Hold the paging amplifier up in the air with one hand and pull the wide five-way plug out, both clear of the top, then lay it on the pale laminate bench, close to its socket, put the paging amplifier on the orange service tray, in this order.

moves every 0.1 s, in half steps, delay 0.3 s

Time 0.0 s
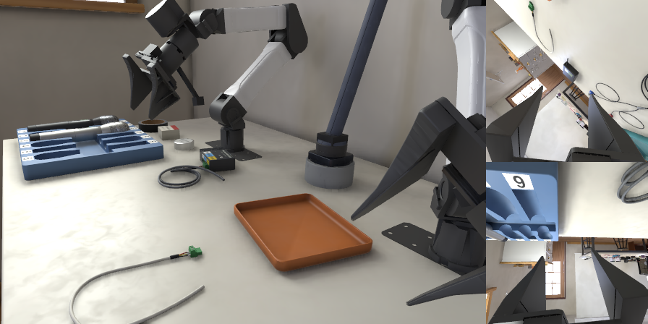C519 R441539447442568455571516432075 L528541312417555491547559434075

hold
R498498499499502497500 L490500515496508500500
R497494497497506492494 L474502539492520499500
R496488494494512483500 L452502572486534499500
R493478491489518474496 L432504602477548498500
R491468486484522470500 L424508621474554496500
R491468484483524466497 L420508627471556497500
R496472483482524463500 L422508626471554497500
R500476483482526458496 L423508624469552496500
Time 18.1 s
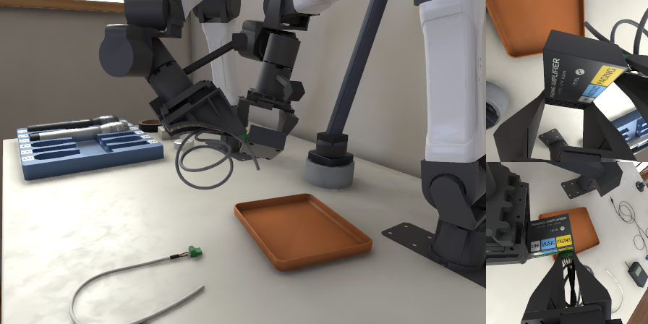C519 R496535386560575472514456411019 L509545402480598498402479492059

hold
hold
hold
hold
hold
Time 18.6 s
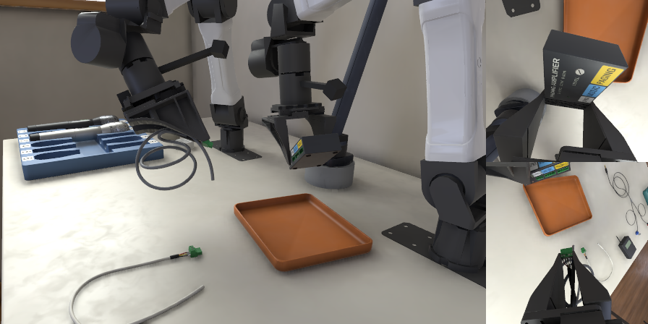C519 R485536383548580464512453412019 L528547397508599490402506480059

R503508503508500507500
R510526517526500506500
R517544533541500505500
R522558543553502502500
R523568552560502500500
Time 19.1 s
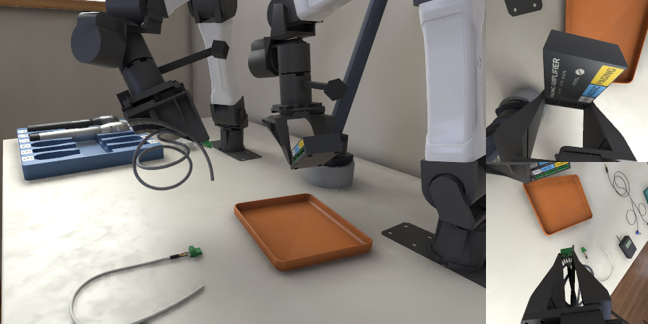C519 R484537383547580464512454412019 L528547397508599490402506479059

R524570554565504500500
R523566556565504500500
R524566553562504501500
R521574545551502501500
R517584534540502503500
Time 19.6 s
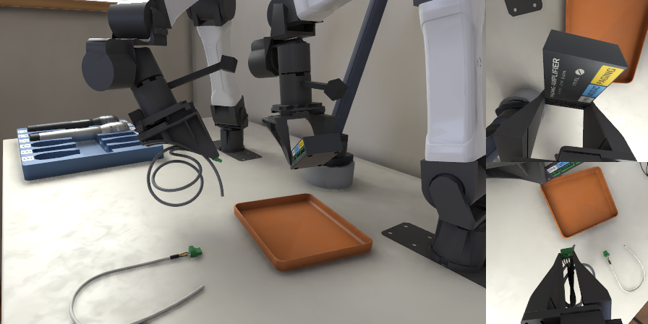C519 R489547390548587488512480403019 L528547397508599490402506479059

R511588526
R509590521
R504586512
R502576501
R500568496
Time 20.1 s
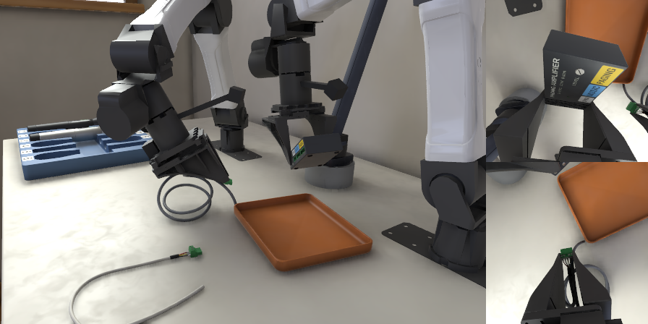C519 R492559397549587510512505401019 L528547397508599490402506479059

R500560496
R499558497
R499558497500500504500
hold
hold
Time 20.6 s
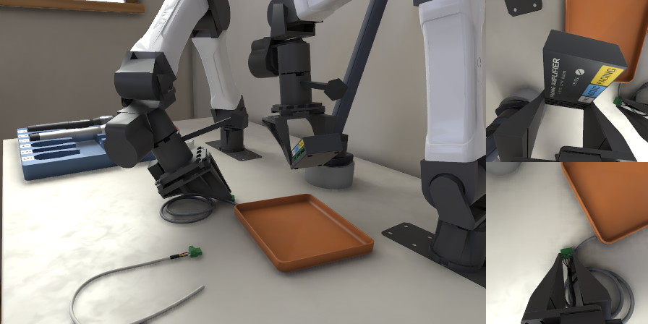C519 R493565398550586512511508401019 L528547397508599490402506479059

R499556497502496507521
hold
R499552497502498507500
R497554492
hold
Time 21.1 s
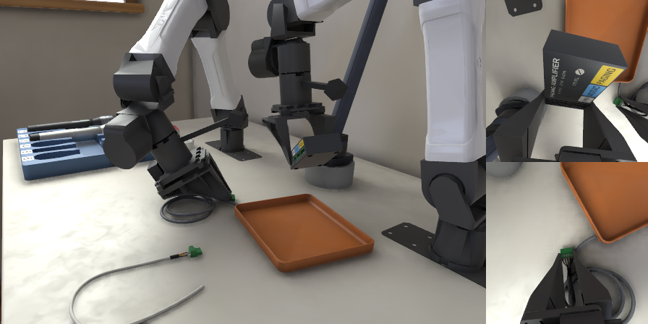C519 R493566399551585512510508401039 L528547397508599490402506479059

hold
hold
hold
R498530493
R498506493498498506500
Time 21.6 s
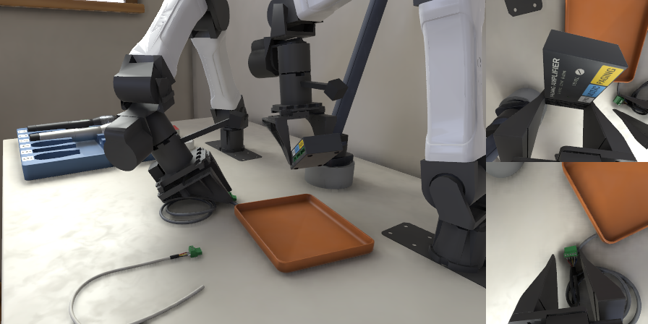C519 R493566399551585512510508401040 L528547397508599490402506479059

R500476494
R498444493497500503500 L511500489498498495500
R490412492497504503500 L507500481510504497500
R475384492495510502500 L501498470523510501500
R450382495496518500500 L492494460537518504500
R429400504500526500500 L478486457548524510500
R424434513503530499500 L470484462554530515500
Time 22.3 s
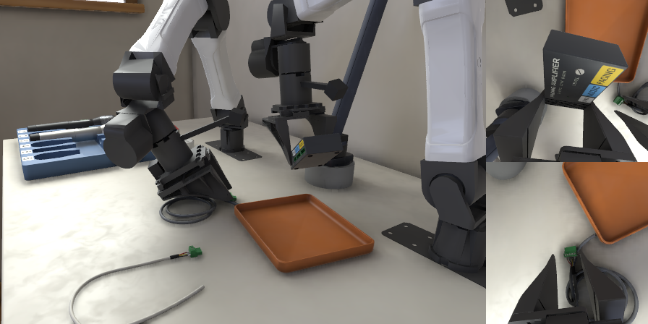C519 R493561398551585512510508401040 L529548396509599491402507479059

R435462517505526498500 L469490469554536515500
R462476515 L471494471554538515500
L472494472554540515500
L474494475554540515500
L478496479554540517500
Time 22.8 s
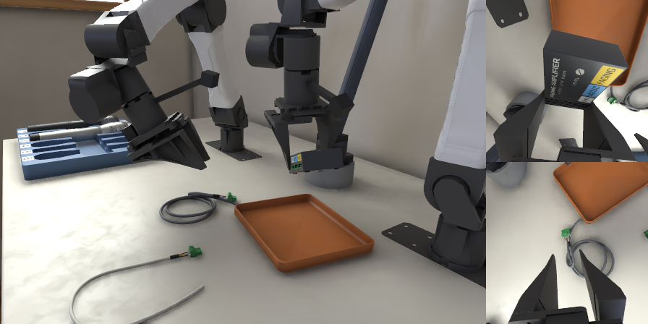C519 R481549398552586504495507400040 L526546386504599515401506489059

L483510489544536515500
L487524501536530512500
R497484497 L490524509
L490516513518518509500
hold
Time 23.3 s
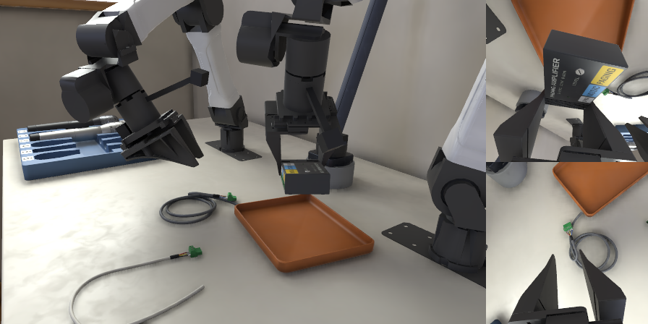C519 R479549399553585504493509401040 L522547379503592539400501504059

hold
L498524510506504500500
L507548509503504497500
L507562509
L502566512503504497500
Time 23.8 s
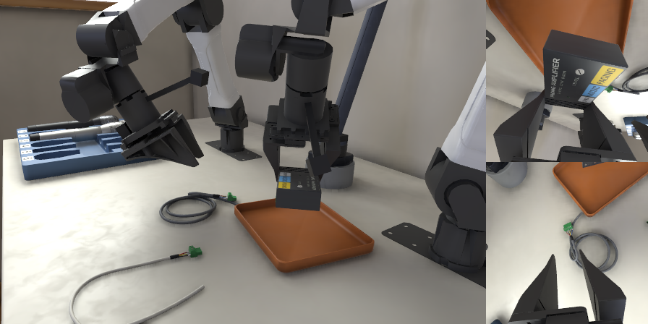C519 R479549400553585504493509401040 L521550380504589546401498512059

L493556512
L483548515
L484544513
L487540512506504507515
L492528510
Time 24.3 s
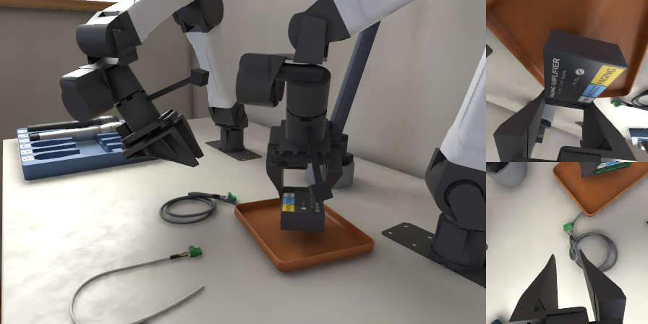C519 R479549400553585504493509401040 L523560380508589545401502513059

L492518510
hold
hold
hold
hold
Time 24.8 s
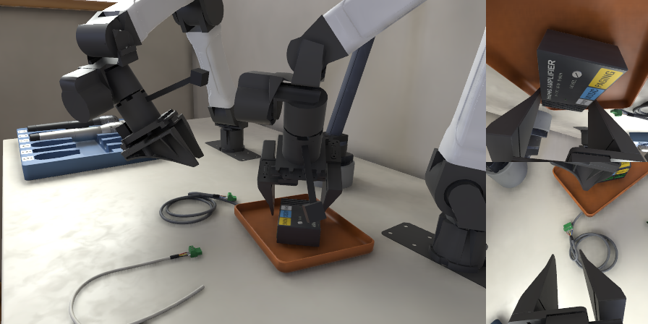C519 R479549400553585504493509401040 L522565380505589546401499513074

L500470506504502501500
L498432506505502504500
L506400502
L512376498
L538382485
L569404471
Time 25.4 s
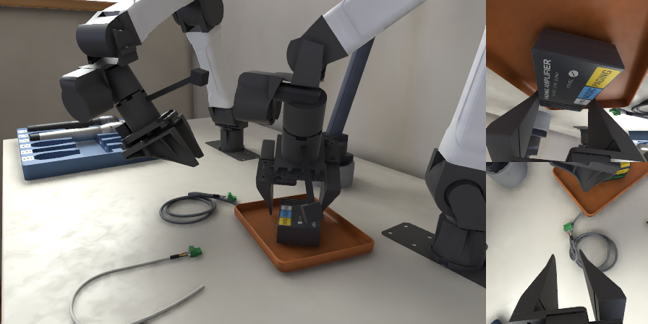C519 R479549400553585504493509401040 L521563380505589546401499513074

L586430467
L581448470500500489500
L559464480
hold
hold
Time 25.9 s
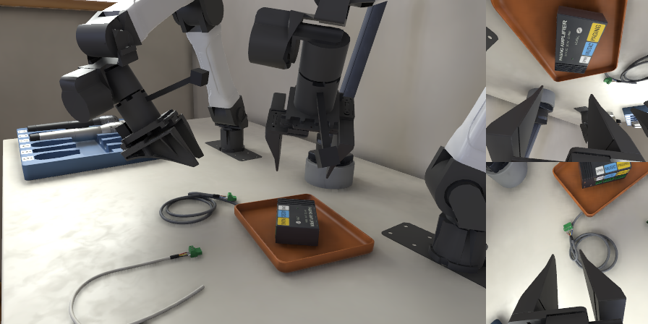C519 R479549400553585504493509401040 L526544377500588547401493513074

hold
hold
hold
hold
hold
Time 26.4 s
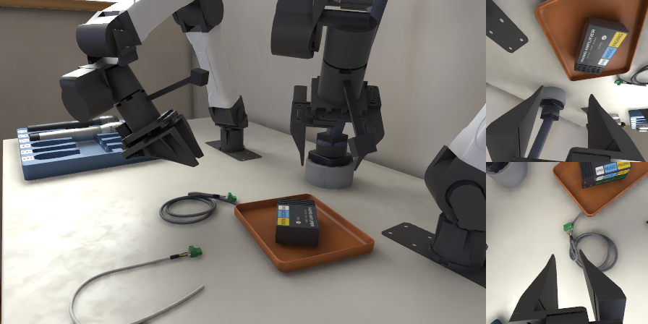C519 R479549399553585504493509401040 L532542375504589546401498513074

hold
hold
hold
hold
hold
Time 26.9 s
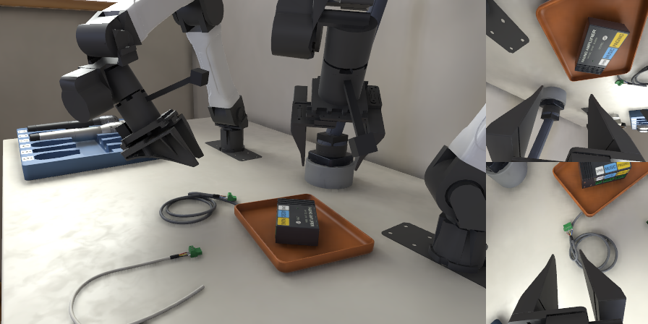C519 R479549399553585504493509401040 L532542375504589546401498513074

hold
hold
hold
hold
hold
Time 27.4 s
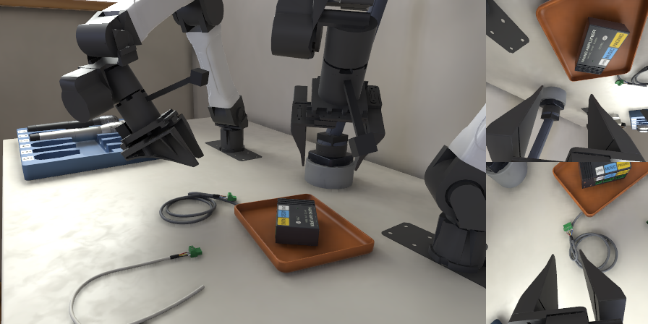C519 R479549399553585504493509401040 L532542375504589546401498513074

done
